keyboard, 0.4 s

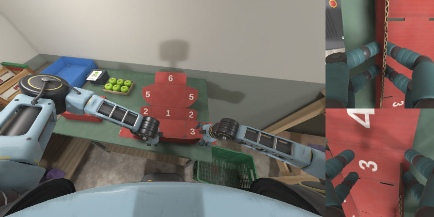R 216 600 235, -15 95 27, -9 25 -96, 66, tips 19 -41 131, 19 41 131, -19 42 131, -19 -41 131. L -48 579 212, 2 98 19, 7 -19 98, 0, tips 19 8 128, 19 -6 127, -19 -6 128, -19 8 128. Base. Head 0 55. Camera 639, 0 82 58, 100 0 0

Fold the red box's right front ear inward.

R> a57 r1 w37 e1 l3
